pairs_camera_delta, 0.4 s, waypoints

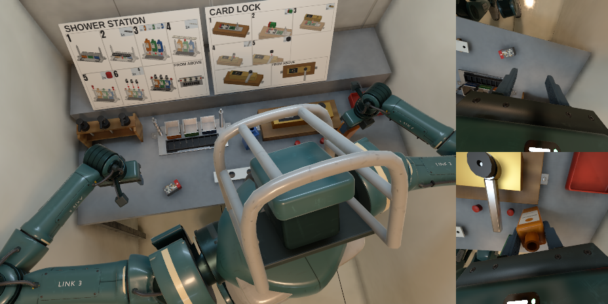R 419 -87 1071, 1 33 94, 89 -42 14, 44. L -290 90 911, 0 34 94, -99 15 -5, 58. Base. Camera 1089, 0 -35 -94

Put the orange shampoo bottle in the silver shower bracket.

R: position x=-10 y=-60 z=-129 rotation rx=-0.2 ry=-8.9 rz=-25.1 grip=-14 | L: position x=+0 y=+0 z=+0 | base forward=+0 left=+0 turn_left=+0.0
